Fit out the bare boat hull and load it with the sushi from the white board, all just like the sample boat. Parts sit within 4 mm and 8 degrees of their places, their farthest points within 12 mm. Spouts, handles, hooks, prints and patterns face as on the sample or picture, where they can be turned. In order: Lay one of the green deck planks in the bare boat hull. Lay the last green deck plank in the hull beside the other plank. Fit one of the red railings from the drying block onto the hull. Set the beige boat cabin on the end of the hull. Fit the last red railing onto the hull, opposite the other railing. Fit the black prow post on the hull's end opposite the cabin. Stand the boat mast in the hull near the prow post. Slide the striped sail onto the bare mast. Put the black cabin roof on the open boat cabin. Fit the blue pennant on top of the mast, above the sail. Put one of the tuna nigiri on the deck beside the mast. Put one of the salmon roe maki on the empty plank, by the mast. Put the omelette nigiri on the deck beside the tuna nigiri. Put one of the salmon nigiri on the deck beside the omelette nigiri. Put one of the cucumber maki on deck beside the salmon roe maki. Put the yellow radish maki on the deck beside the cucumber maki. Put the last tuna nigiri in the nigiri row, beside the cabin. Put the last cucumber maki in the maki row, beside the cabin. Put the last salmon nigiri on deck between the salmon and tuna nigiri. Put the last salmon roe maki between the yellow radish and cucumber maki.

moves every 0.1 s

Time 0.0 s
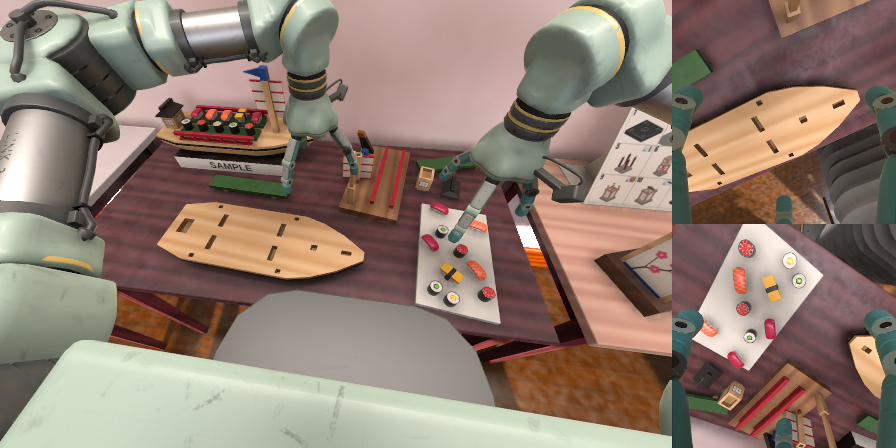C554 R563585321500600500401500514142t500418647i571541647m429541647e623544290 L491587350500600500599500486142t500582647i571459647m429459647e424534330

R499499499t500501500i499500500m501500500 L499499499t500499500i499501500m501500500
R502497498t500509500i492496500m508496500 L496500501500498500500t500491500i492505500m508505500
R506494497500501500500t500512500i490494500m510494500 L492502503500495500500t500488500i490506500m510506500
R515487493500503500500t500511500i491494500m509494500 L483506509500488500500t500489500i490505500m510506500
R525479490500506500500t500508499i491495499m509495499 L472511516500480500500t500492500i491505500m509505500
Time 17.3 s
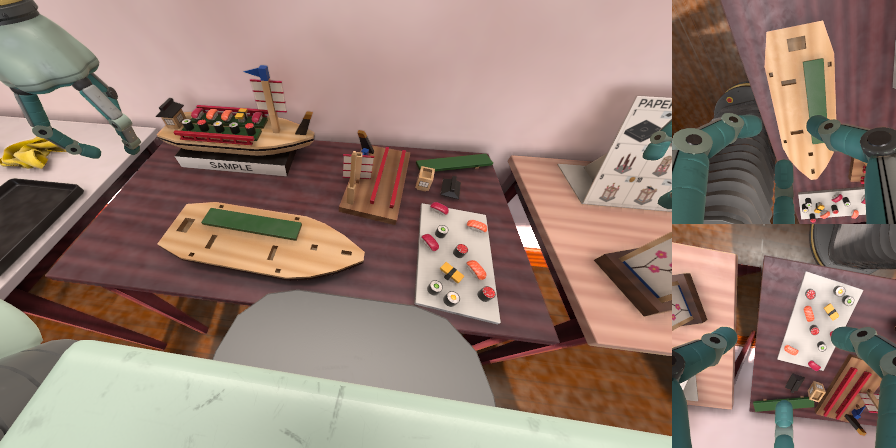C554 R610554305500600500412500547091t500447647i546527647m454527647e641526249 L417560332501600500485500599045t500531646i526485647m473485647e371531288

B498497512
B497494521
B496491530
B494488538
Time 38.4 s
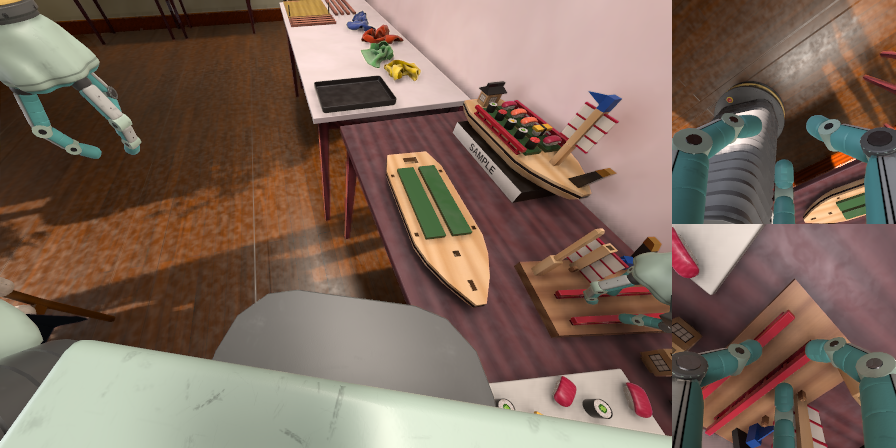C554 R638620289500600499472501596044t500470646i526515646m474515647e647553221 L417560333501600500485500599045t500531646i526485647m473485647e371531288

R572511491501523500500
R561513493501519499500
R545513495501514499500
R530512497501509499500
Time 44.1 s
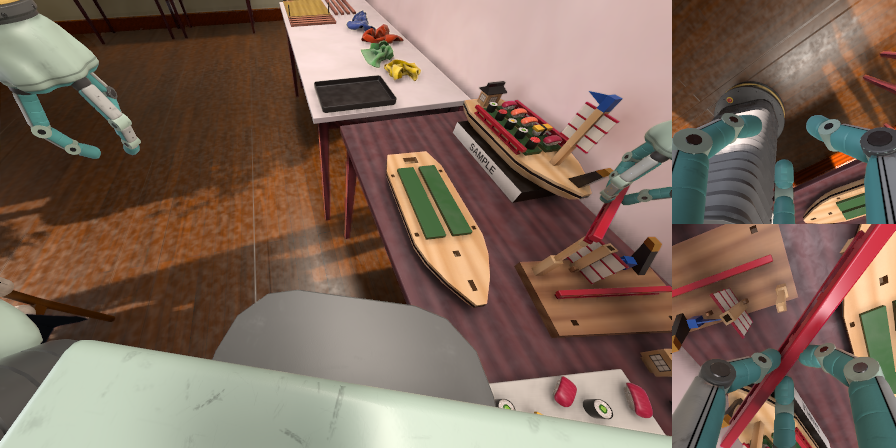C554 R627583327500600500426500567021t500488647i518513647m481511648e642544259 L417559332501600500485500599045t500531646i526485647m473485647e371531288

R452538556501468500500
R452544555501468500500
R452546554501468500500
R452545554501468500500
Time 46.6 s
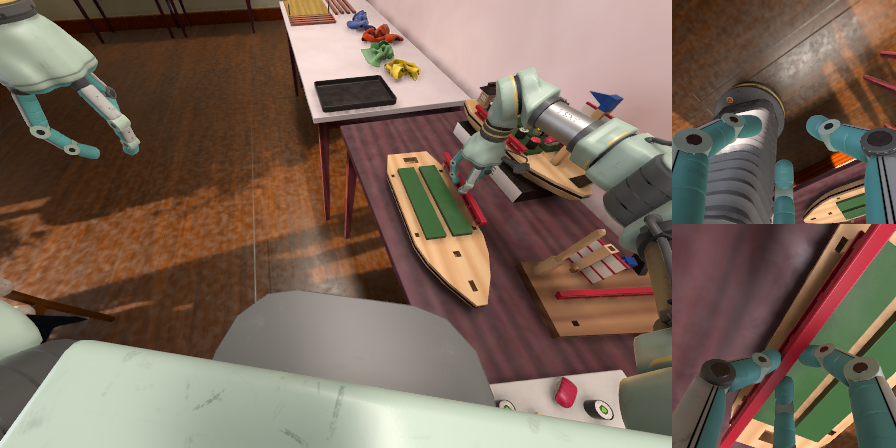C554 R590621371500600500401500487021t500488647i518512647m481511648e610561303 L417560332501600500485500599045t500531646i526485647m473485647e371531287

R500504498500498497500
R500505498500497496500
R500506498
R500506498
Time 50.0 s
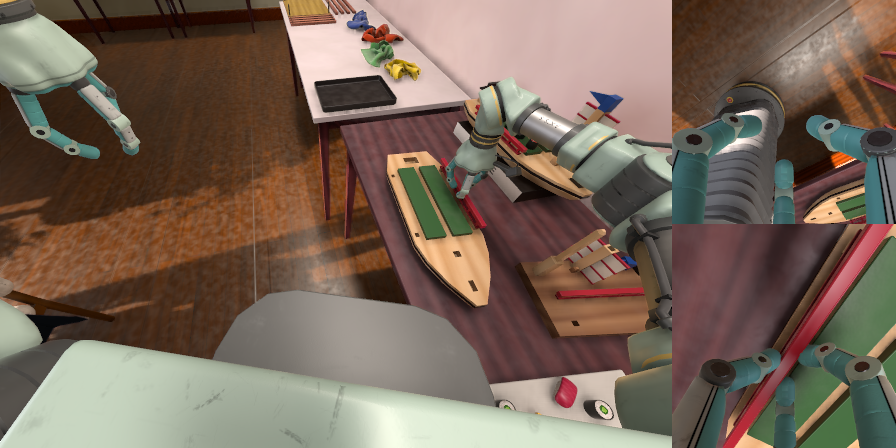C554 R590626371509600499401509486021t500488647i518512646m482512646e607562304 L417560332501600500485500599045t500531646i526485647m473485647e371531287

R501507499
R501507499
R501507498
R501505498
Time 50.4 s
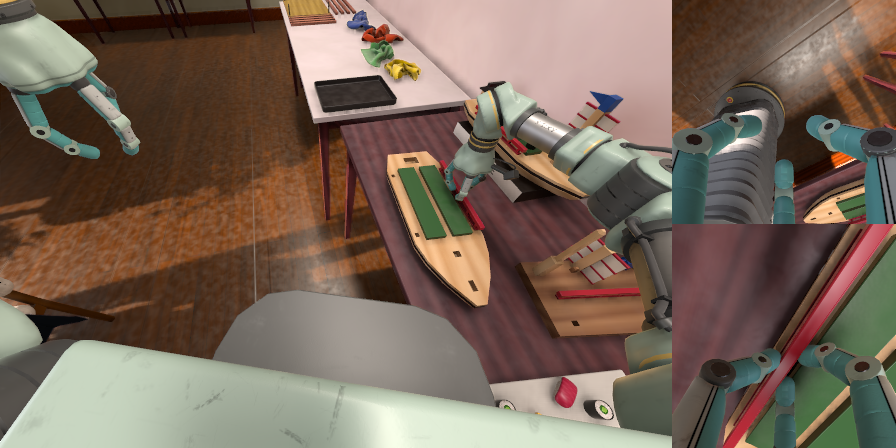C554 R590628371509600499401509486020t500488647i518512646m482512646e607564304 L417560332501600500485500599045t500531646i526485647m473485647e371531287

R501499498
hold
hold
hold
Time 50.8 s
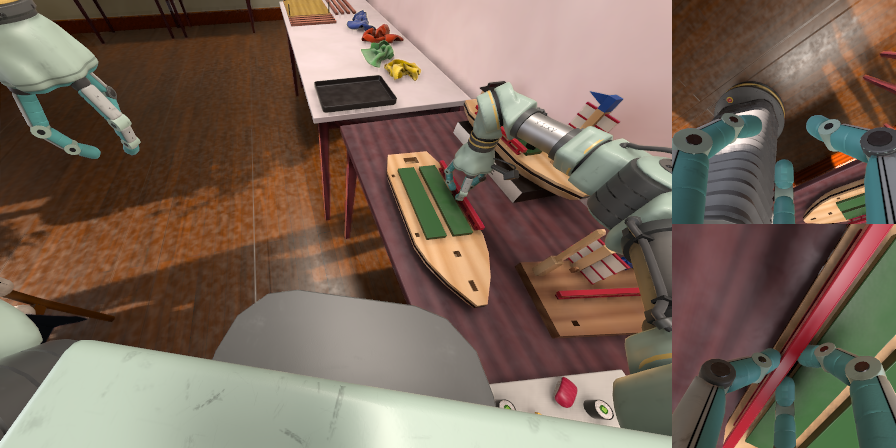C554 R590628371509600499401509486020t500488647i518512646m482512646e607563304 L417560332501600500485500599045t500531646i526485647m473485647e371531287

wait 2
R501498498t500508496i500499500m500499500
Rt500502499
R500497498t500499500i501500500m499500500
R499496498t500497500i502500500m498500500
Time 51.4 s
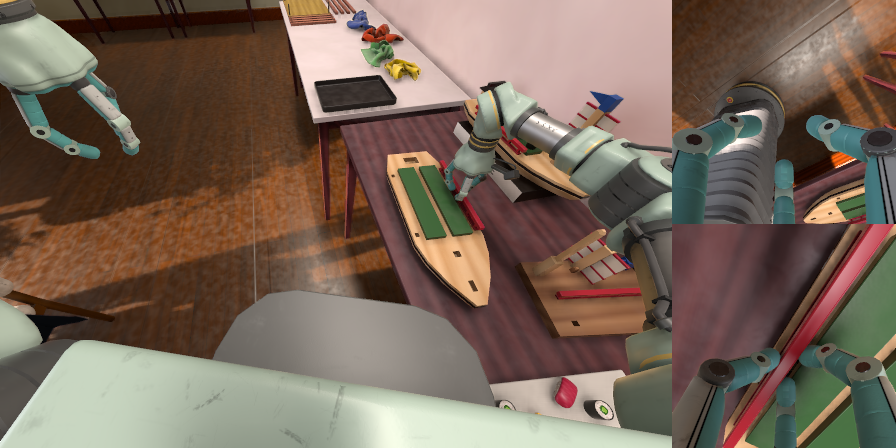C554 R590628370509600499401509486023t500487648i518513647m481513646e607563304 L417560332501600500485500599045t500531646i526485647m473485647e371531287

R499491498t500497500i504501500m497501500
R499486498t500495500i505502500m496502500
R500483499t500486499i508503500m492503500
R502485499501500500500t500489499i504501500m495502500
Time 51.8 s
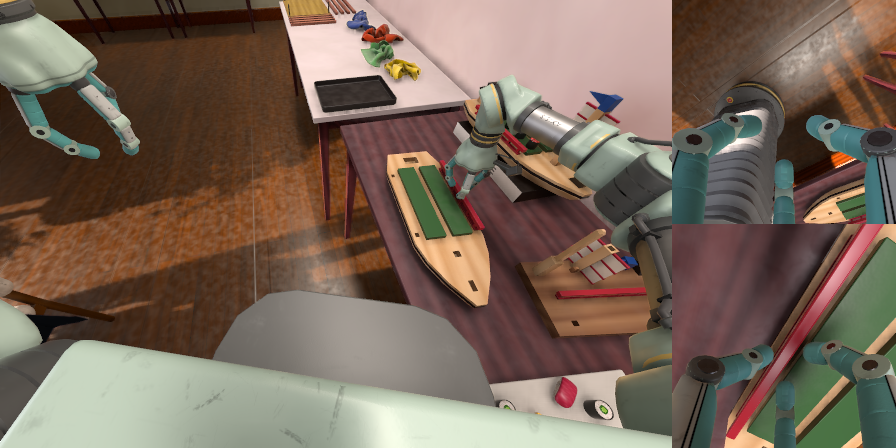C554 R589624370509600499401509486037t500477647i524515647m476515646e607561304 L417560332501600500485500599045t500531646i526485647m473485647e371531287

R505490500i501499500m498500500
R508495500502500501500i498498500m503498500
R510499500
R510501500502500501500m502498500
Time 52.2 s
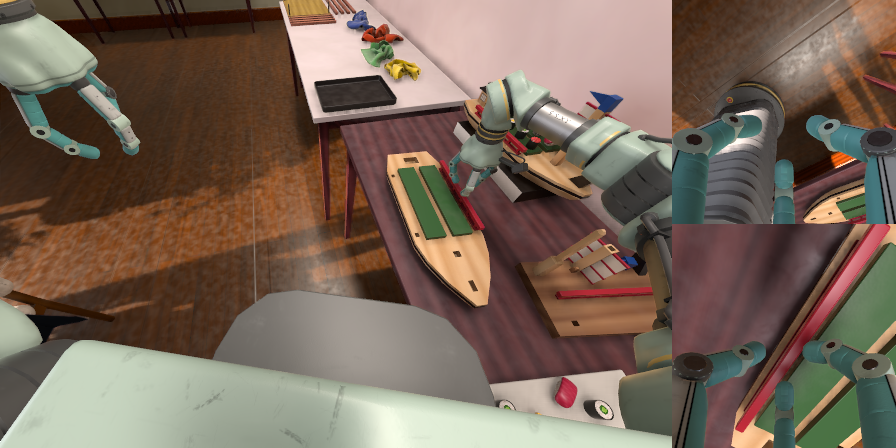C554 R591622371509600501401509486039t500473647i524514647m476514646e609560303 L417560332501600500485500599045t500531646i526485647m473485647e371531287

R508503499
R504505499
R502506499
R500507499
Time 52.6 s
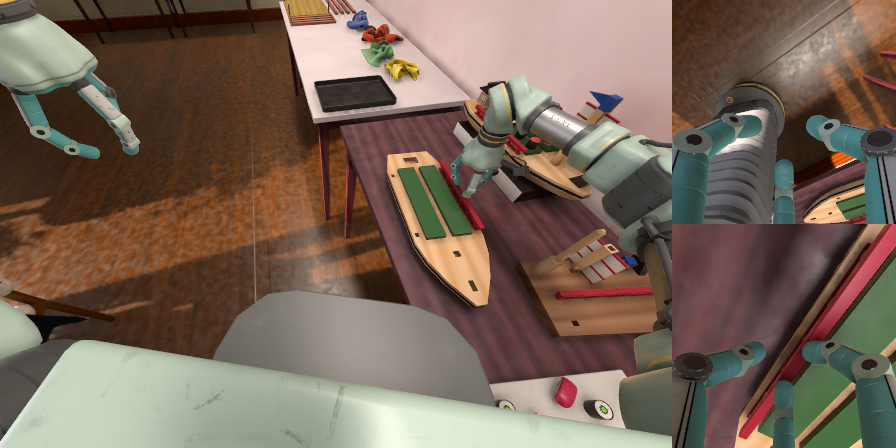C554 R593624371508600501401509486038t500473647i523513647m477513646e610561303 L417560332501600500485500599045t500531646i526485647m473485647e371531287

R500507499
R500509499
R501512499
R501514499
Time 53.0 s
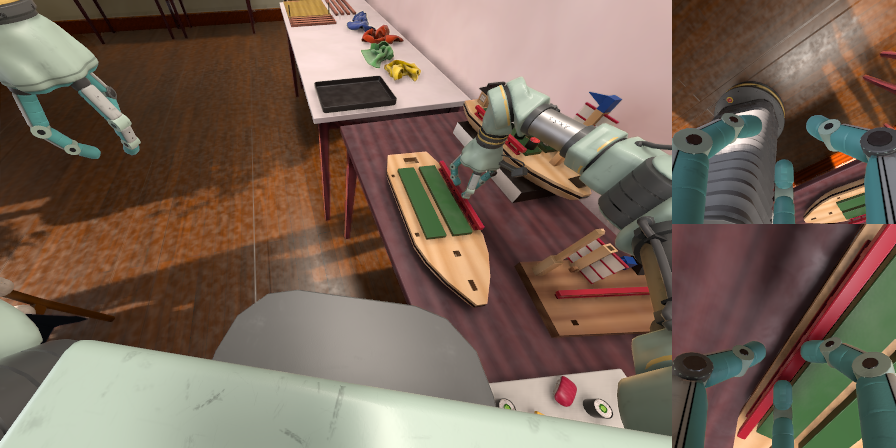C554 R593625372508600502401508486037t500473647i524511645m477512646e610562304 L417560332501600500485500599045t500531646i526485647m473485647e372531288

R502514499m500502501
Ri499503502
hold
Ri498504503m500504502
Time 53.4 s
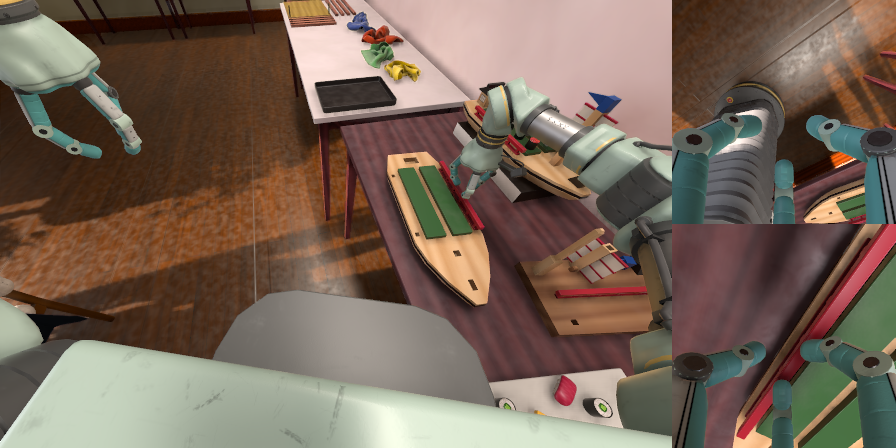C554 R593625373507600502401508486036t500473647i524511645m478511645e609563304 L417560333501600500485500599045t500531646i526485647m473485647e372531289

Ri498505503
Ri500506504m498505503
R503510497t500495500i506509504m492507503
R503499496t500487500i516515504m483513503
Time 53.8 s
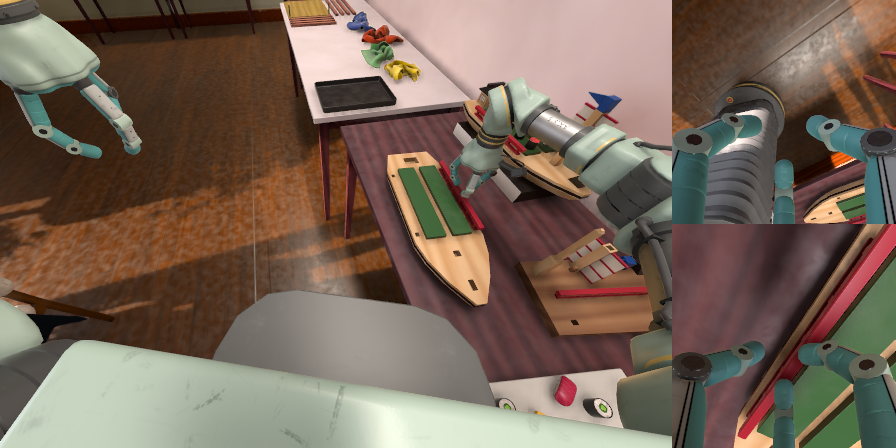C554 R593625373507600502401508486036t500471647i520512645m479513645e609563304 L417560333501600500485500599045t500531646i526485647m473485647e372531289

R506485494t500483500i524519503m476517502
R514473487i528519502m473517501
R525464479500501500500i523513499m483509499
R540460466t500498500i503498499m499498499
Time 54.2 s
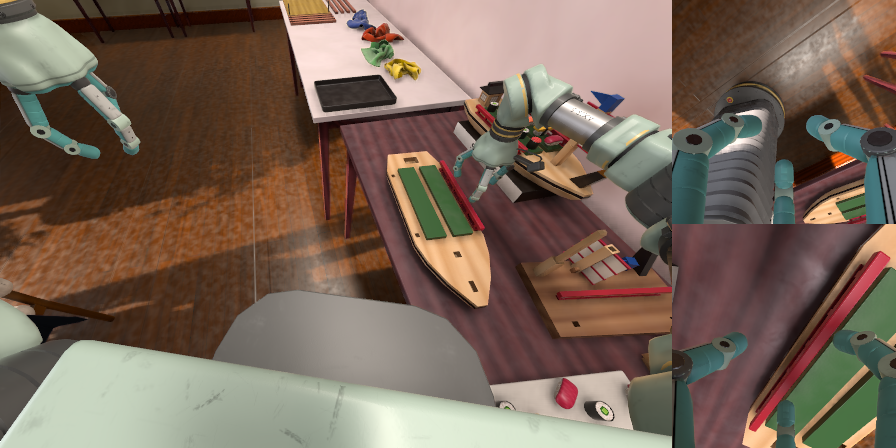C554 R598617367508600501401508486088t500456647i547531647m453529647e613558299 L417560332501600499485501599045t500531646i526485647m473485647e371531287

R551462457500502501500i495493499m506494500
R559464450500503501500i492492500m508494500
R561465449500503502500
R560466447499503502500i497498500
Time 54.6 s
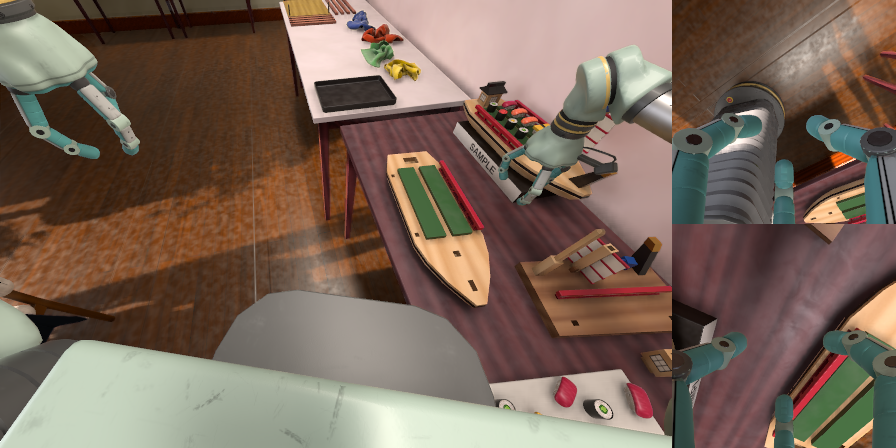C554 R616606353507600502401507489075t500456647i540523647m461523647e628551285 L416559332501600500485500599045t500531646i526485647m473485647e371531288

R558466445499502502500
R555469442499502502500
R554475439499502502500
R551491437499503501500
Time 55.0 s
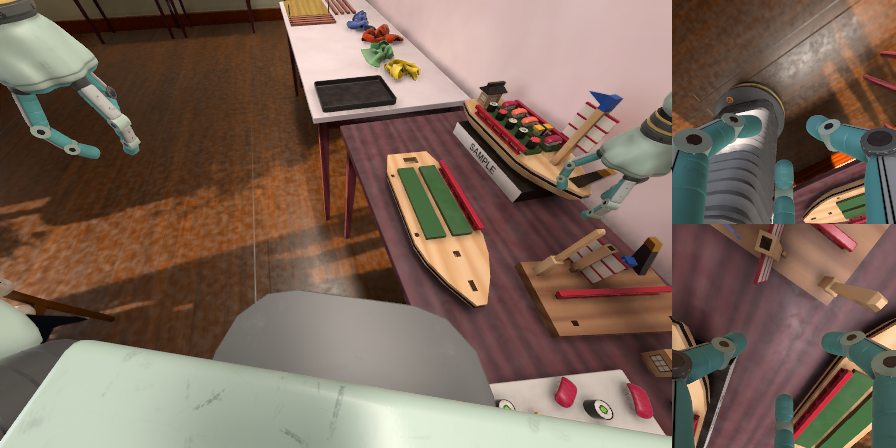C554 R632597336505600501401505491074t500456647i539523647m461523647e639546266 L417559332501600500485500599045t500531646i526485647m473485647e371531288

R549508435500503501500
R546522433500503501500
R543529432500503502500
R540531430
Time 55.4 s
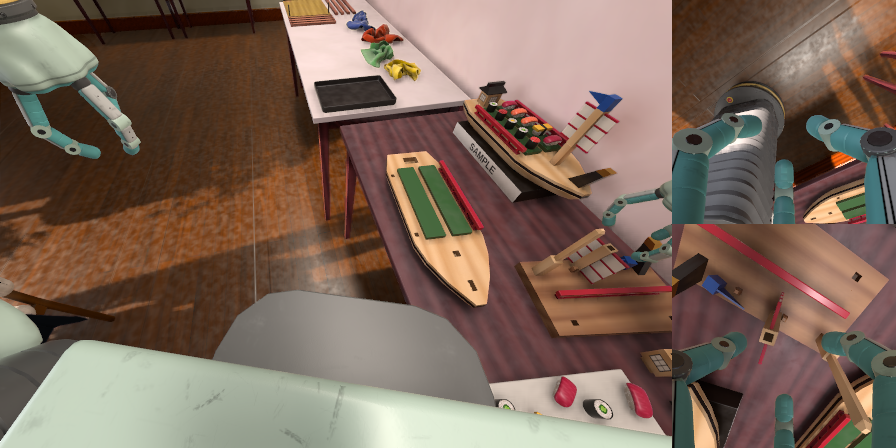C554 R650603312503600501400503495074t500456647i539523647m461523647e646550244 L416559332501600500485500599045t500531646i526485647m473485647e371531288

R537531429499502501500
R534531427499502501500
R531531427500503501500
R529531427500503502500
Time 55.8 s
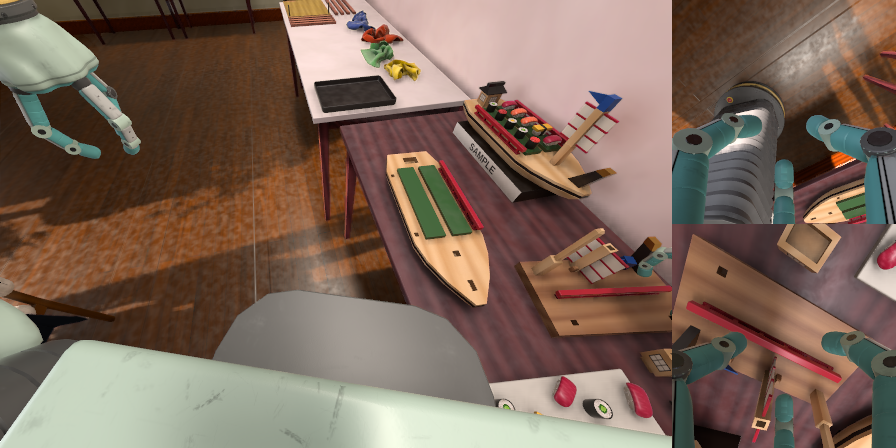C554 R660613292502600500400502497073t500456647i539523647m461523647e647553222 L416559332501600500485500599045t500531646i526485647m473485647e371531288

R526530430
R522528439500502501500e492502455
R517526451e492503466 Le500501501
R511521466
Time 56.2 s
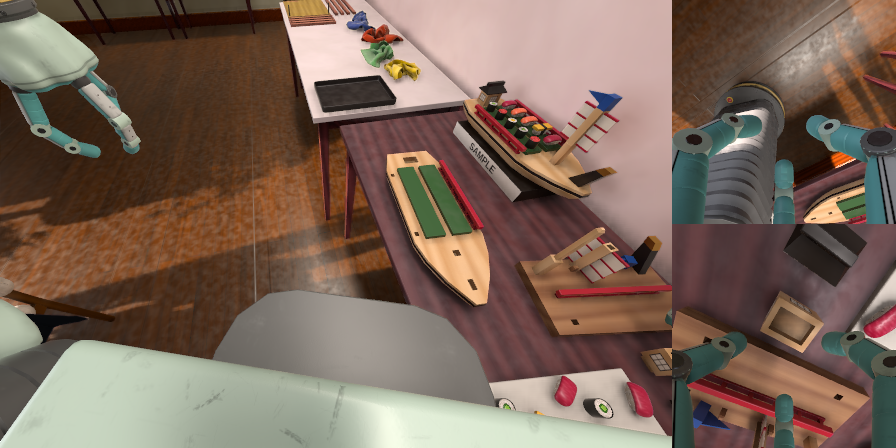C554 R668623270500600501400500500073t500456647i539523647m461523647e644553205 L417559333501600500485500599045t500531646i526485647m473485647e371531289

R507515479500501500500
R503509489
hold
hold
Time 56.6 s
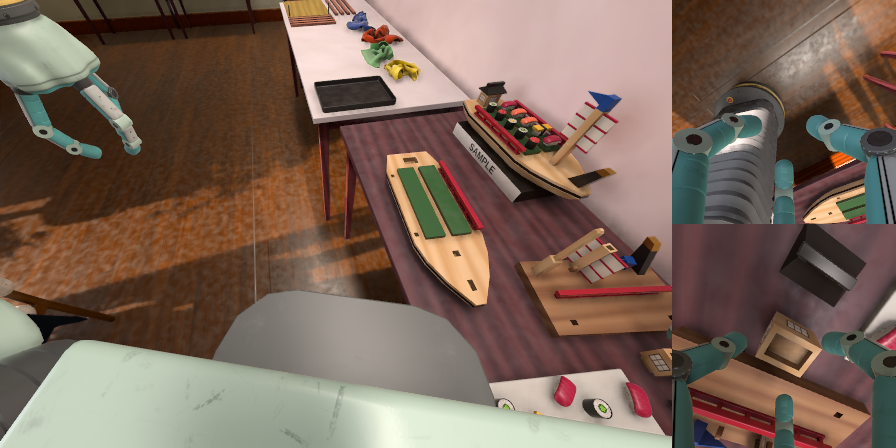C554 R669627266500600501400500500073t500456647i539523647m461523647e643554202 L417560333501600500485500599045t500531646i526485647m473485647e371532289

hold
hold
hold
R499498500
R498498500
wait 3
R499502499
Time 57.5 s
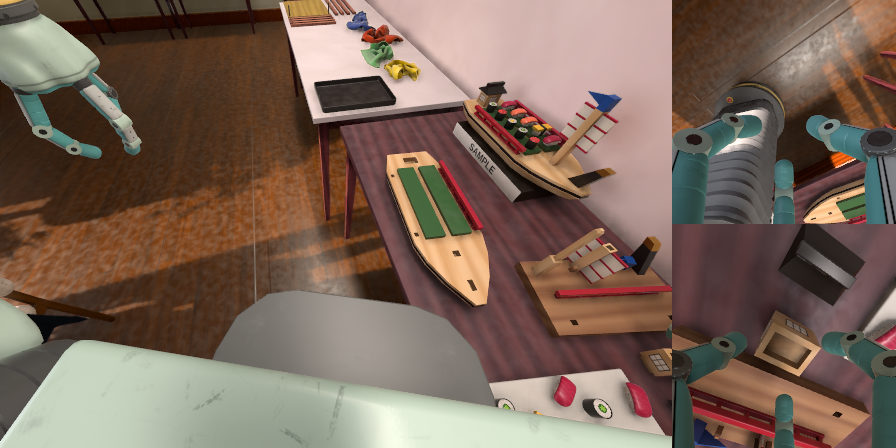C554 R669627266500600500400500500073t500456647i539523647m461523647e643554202 L417560333501600500485500599045t500531646i526485647m473485647e371532289

R499506499
R499511499
R499515499
R499517499
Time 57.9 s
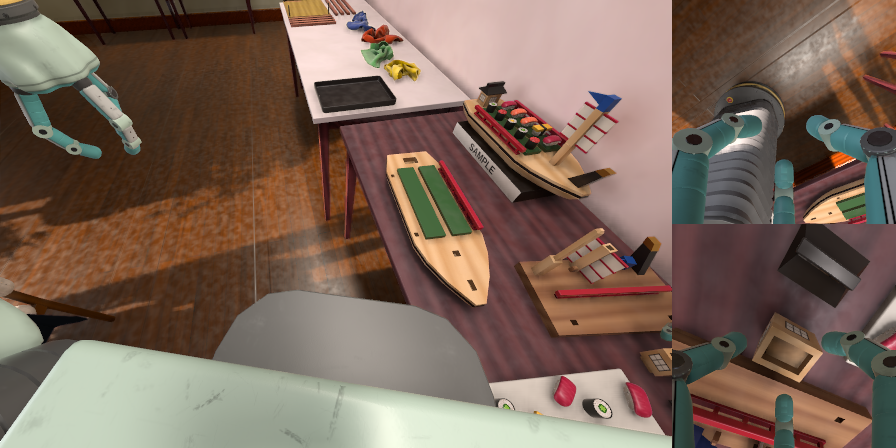C554 R669630266500600501400500500073t500456647i539523647m461523647e643554202 L417560333501600500485500599045t500531646i526485647m473485647e371532289

R499517499500500500500
R499515498
R499512499
R499507499
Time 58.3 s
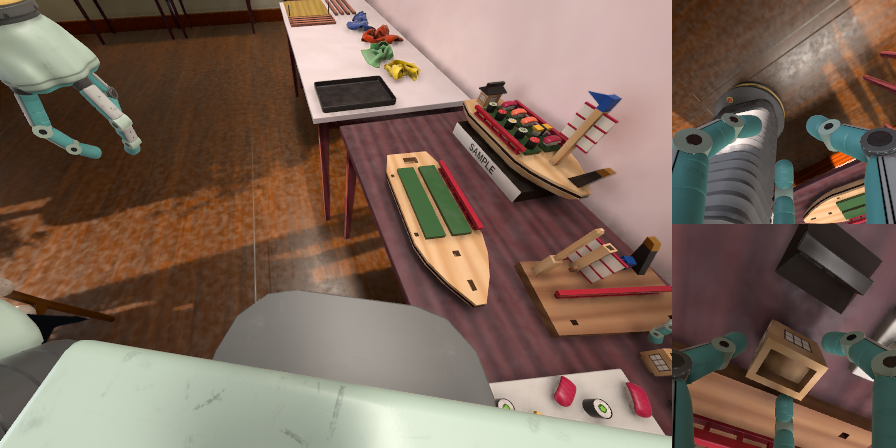C554 R669636266500600500400500500073t500456647i539523647m461523647e644555204 L417560333501600500485500599045t500531646i526485647m473485647e371532289

R499503499500500500500
R499500499
hold
hold
Rt500505500i496497500m504497500
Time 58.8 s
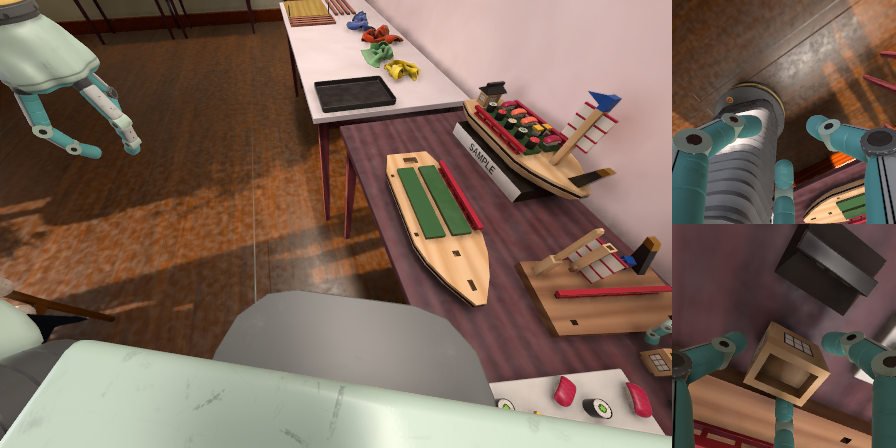C554 R669637266500600500400500500073t500456647i539523647m461523647e644555204 L417560333501600500485500599045t500531646i526485647m473485647e371532289

hold
Rt500505500i495497500m504497500
Rt500505500i495497500m505497500
Rt500505500i495497500m505498500
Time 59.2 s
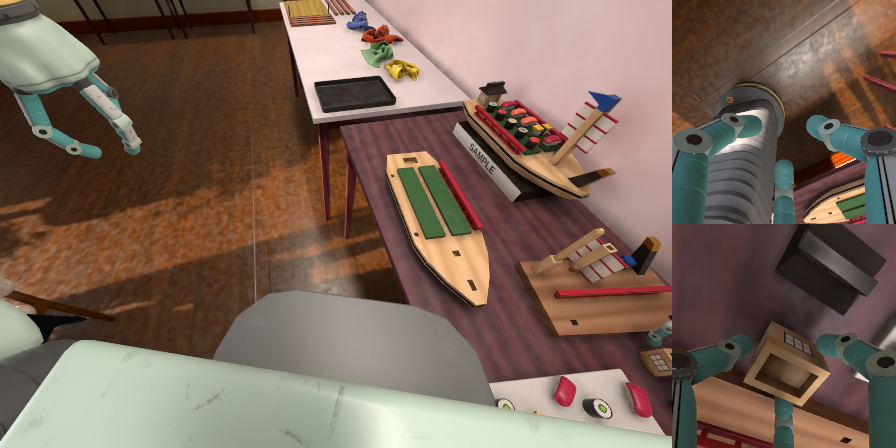C554 R669637266500600500400500500064t500461647i535520647m465520647e644555204 L417560333501600500485500599045t500531646i526485647m473485647e371532289

Rt500505500i495497500m505498500
Rt500505500i495497500m505497500
Rt500505500i495497500m505497500
Rt500505500i495497500m505497500
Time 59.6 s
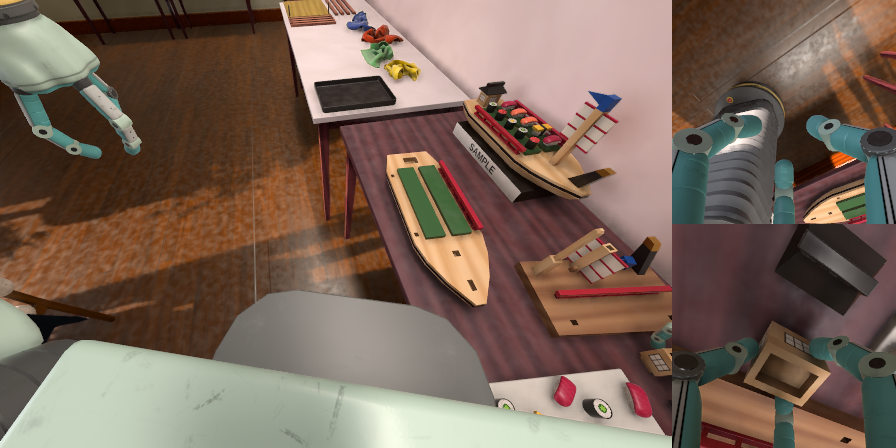C554 R669637266500600500400500500050t500467647i529516647m471517647e644555204 L417560333501600500485500599045t500531646i526485647m473485647e371532289

Rt500501499i498499499m501499499
Rt500510496i486492494m514492494
Rt500520492i474485487m526485487
Rt500527488i466481480m534481481
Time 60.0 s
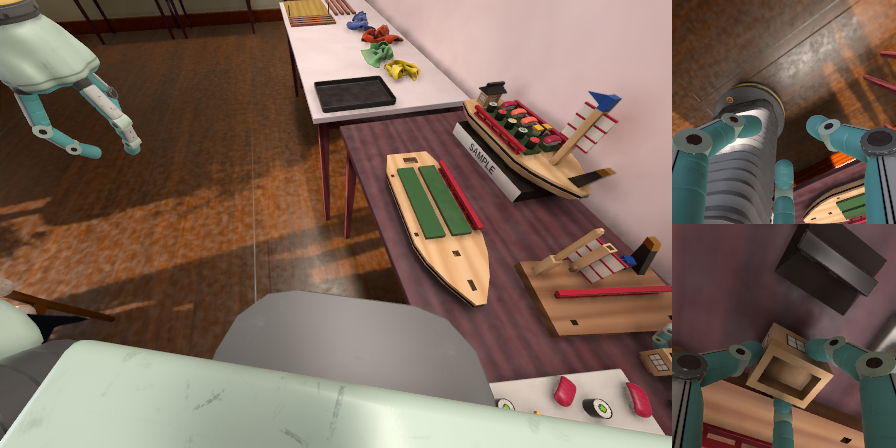C554 R669637266500600500400500500042t500473645i526513646m473513646e644555204 L417560333501600500485500599045t500531646i526485647m473485647e371532289

R499498499i467483481m533483482
R498495500t500521491i467485481m533485482
R496489500t500520491i466485481
R490479504500499500500
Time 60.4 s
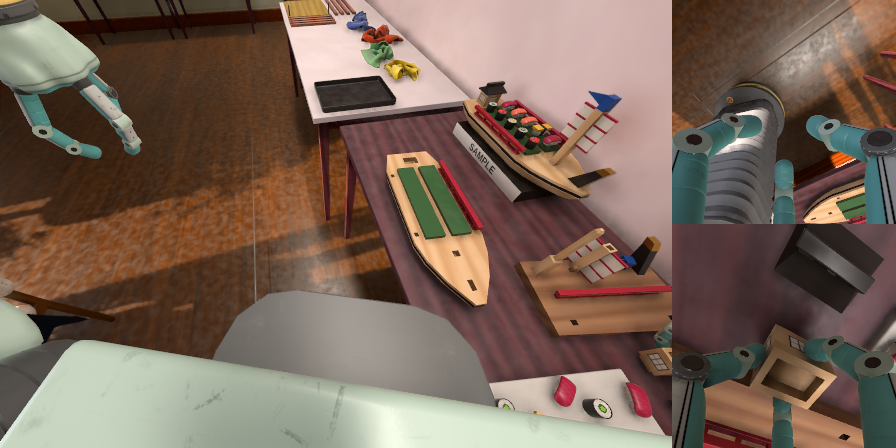C554 R668636266500600500400500500040t500475645i526513646m474513646e644555204 L417560333501600500485500599045t500531646i526485647m473485647e371532289

R479469508
R464461516e500499500
R449458522500499500500i466486480m534486481e501500505
R440457529500498501500e505500515
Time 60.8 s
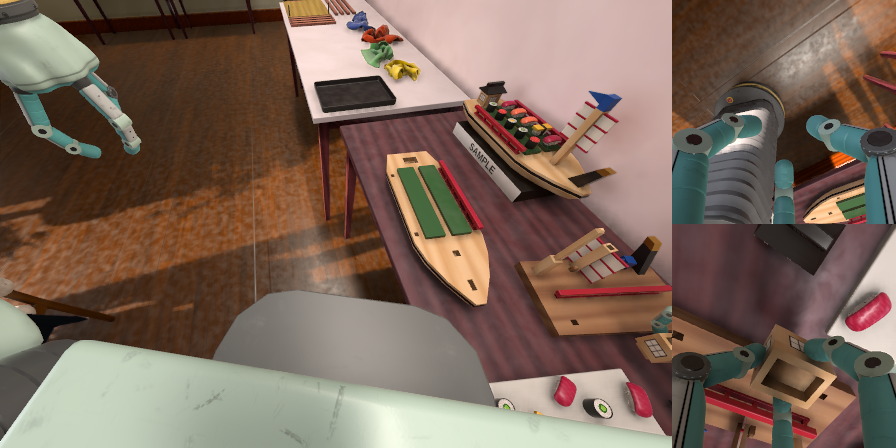C554 R657624272500600500400500499040t500475644i526513646m474513646e643554203 L417559333501600500485500599045t500531646i526485647m473485647e371531289

R436457533e507499525
R436458537500498501500
R438458541500498500500
R441458545500498500500i465487480m534487481
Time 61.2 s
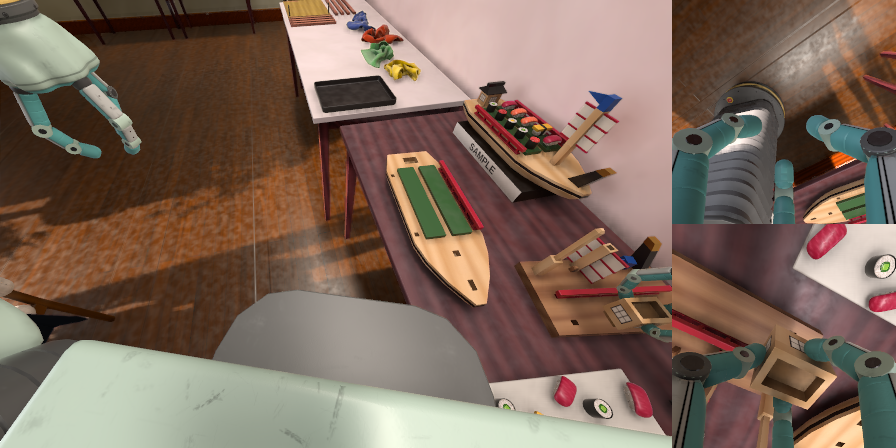C554 R639612283500600500400500497040t500475644i526513646m474513646e646553212 L417559333501600500485500599045t500531646i526485647m473485647e371531289

R445458549500498501500
R449458553500498501500
R453459557500497501500
R458467559t500518492i464486480m535487481e491485579
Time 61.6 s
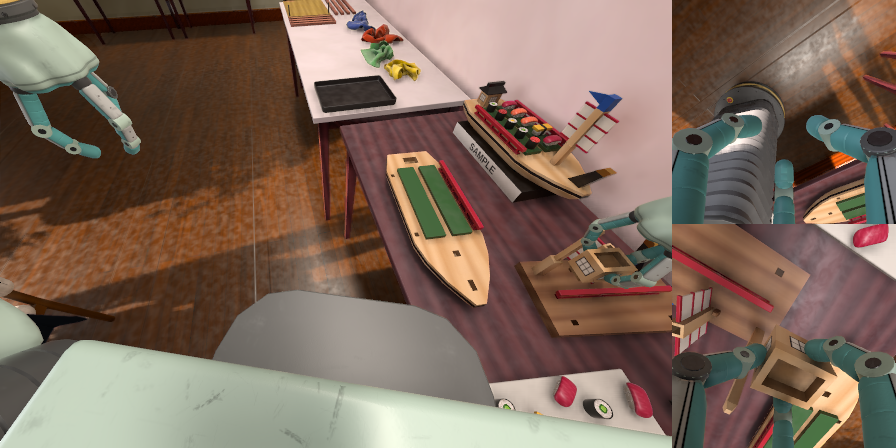C554 R620597302499600500400499494040t500475644i526514646m474514646e647551235 L417559332501600500485500599045t500531646i526485647m473485647e371531288

R463480560
R468499558500498500500
R472518557
R477530551500498500500
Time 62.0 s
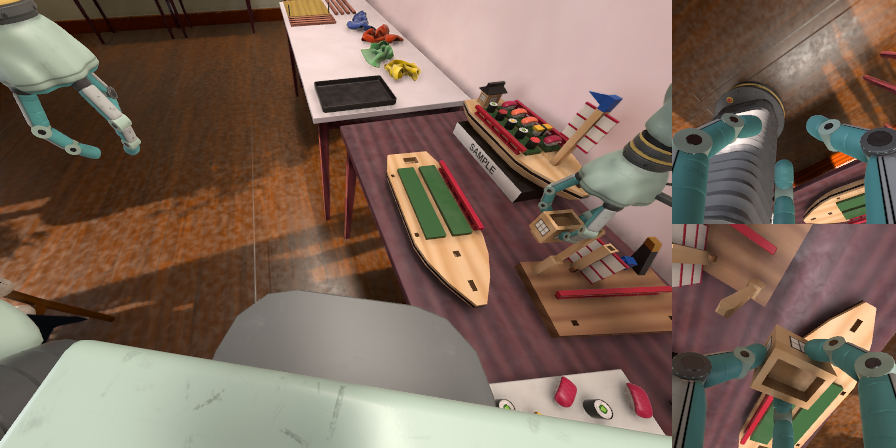C554 R609597322499600499400499492040t500475644i526514646m474514646e643548257 L417560332501600500485500599045t500531646i526485647m473485647e371532288

R481532543t500517493i464487480m535488481
R487526532
R491518522501499500500
R495511513
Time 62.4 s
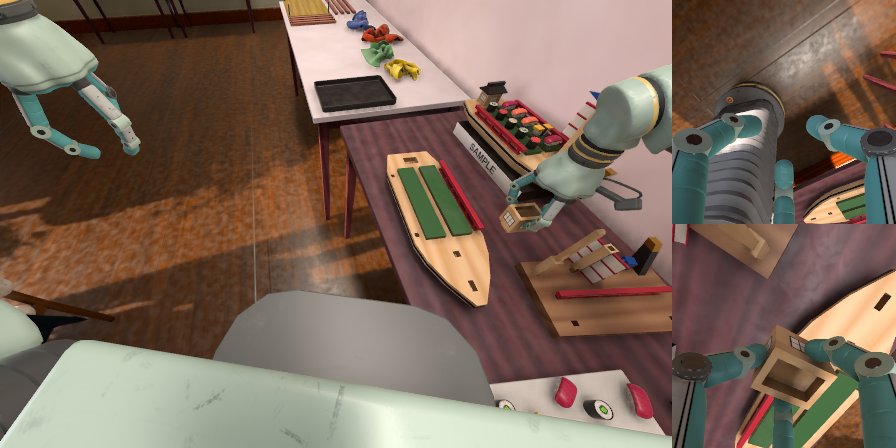C554 R605606332499600499400499491040t500475645i526514646m474514646e638552269 L417560332501600500485500599045t500531646i526485647m473485647e371532288

hold
hold
Rt500516493i464488480m535489481
hold
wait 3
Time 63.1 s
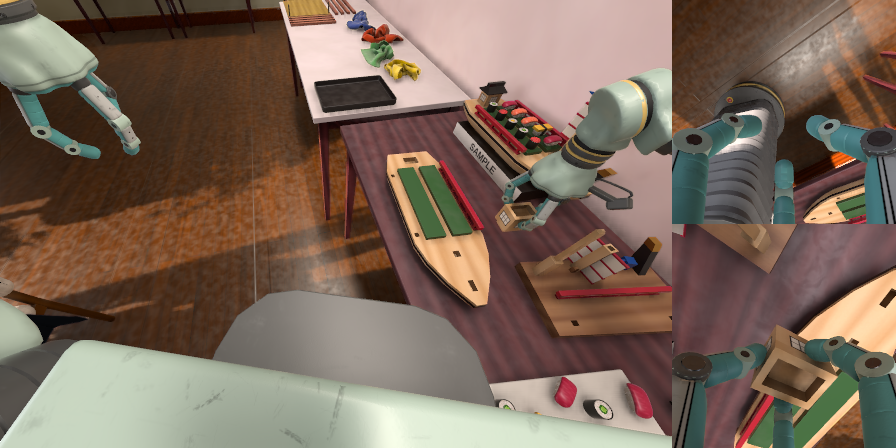C554 R605607334499600500400499491040t500475645i526514646m474514646e637553271 L417560332501600500485500599045t500531646i526485647m473485647e371532288

Rt500515493i464489480m535489481
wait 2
Rt500514494 B502501500
B510504500
R500499499 B521507500
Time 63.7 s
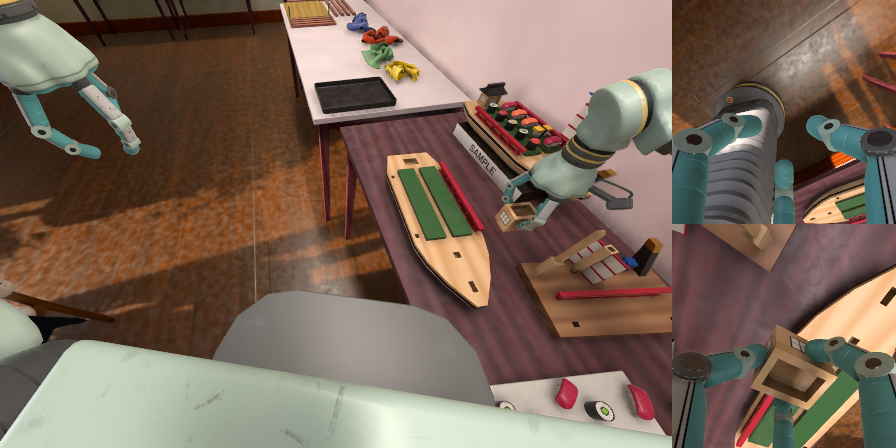C554 R605607334499600500400499491040t500475645i526514646m474514646e637553272 L416559332501600500485500599045t500531646i526485647m473485647e371532289

B532511501
Rt500513495m536490481 B540515501
B547517501
B552518500
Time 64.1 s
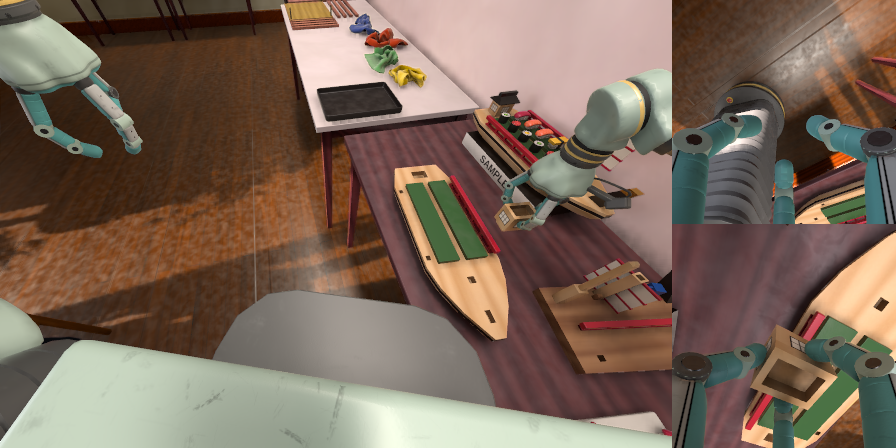C554 R605608334499600499400499490040t500475645i526514646m474514646e638553269 L417560333501600500485501599045t500531646i526485647m473485647e372532286

B553519501
Ri463490480 B551519501
Rt500513495m536491481 B546517501
Rt500512495 B540514501
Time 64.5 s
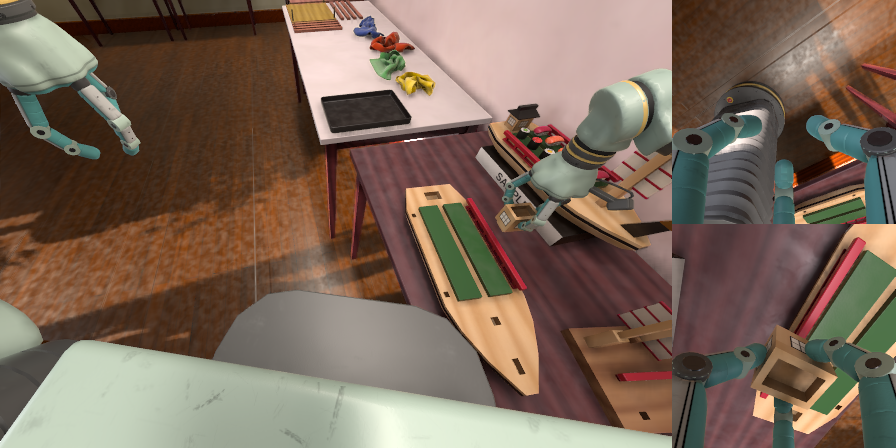C554 R605607333499600499400499491040t500475645i526514646m474514646e638553267 L417560332501600499485501599045t500531646i526485647m473485647e372532284

B531511500
B521507500
hold
hold
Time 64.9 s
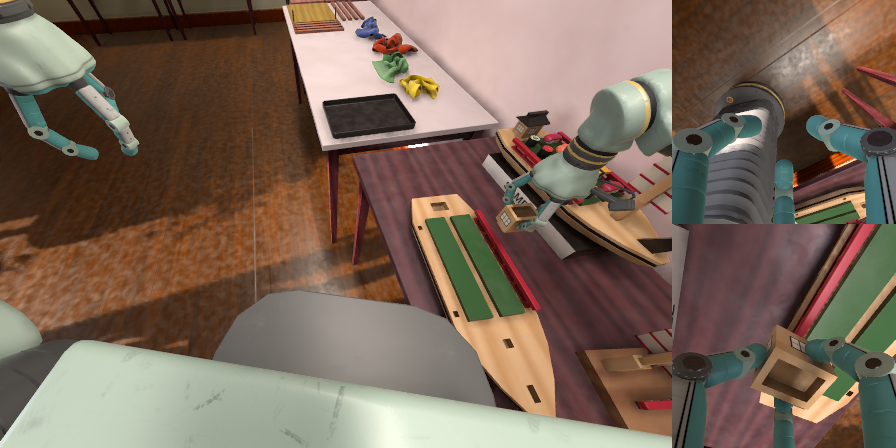C554 R605607332499600499400499490040t500475645i526514646m474514646e638553268 L417560331501600499485501599046t500531646i526485647m473485647e371531285

Rt500511495
Rm537491480
Ri463490479
Rt500511496
